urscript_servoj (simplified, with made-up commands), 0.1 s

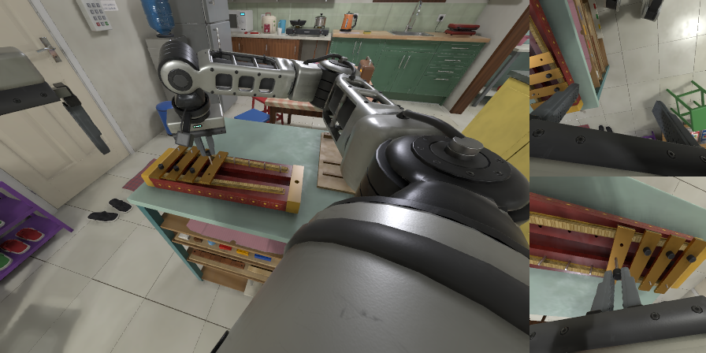R joints 88 56 -79 112 77 -100 89, 453 -266 150, 21 -16 -96, 58 81 -1, 12. L joints 117 8 -93 77 -64 97 -109, 428 -20 275, 0 0 -100, 0 100 0, 110. Torso joints 383. Base. Head -51 44. Camera 92 -63 430, 45 -55 -70, -77 -63 0
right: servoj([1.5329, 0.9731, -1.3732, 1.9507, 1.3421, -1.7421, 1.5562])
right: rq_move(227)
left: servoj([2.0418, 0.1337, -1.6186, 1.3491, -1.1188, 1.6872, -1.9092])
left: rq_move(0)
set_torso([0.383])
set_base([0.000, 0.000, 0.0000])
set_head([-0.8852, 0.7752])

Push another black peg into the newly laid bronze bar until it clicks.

right: servoj([1.5022, 0.9384, -1.3870, 1.9400, 1.3083, -1.7127, 1.5744])
right: rq_move(255)
set_base([0.000, 0.000, 0.0005])
